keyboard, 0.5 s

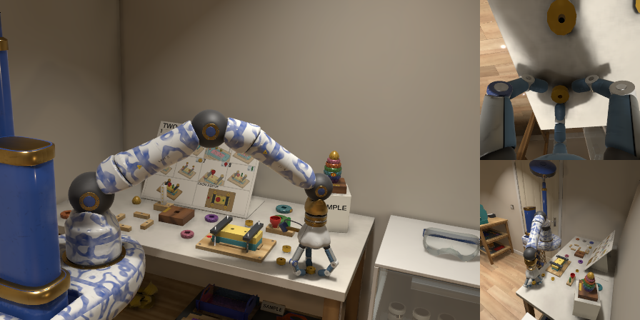R 224 706 1278, 0 100 0, 86 0 52, 41, tips 0 -29 133, 25 14 133, -25 14 132. Base. Camera 708, 1 29 96, 100 -4 0

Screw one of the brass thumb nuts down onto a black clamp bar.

> x15 thumb 0 7 0 index -8 -4 0 middle 7 -4 0
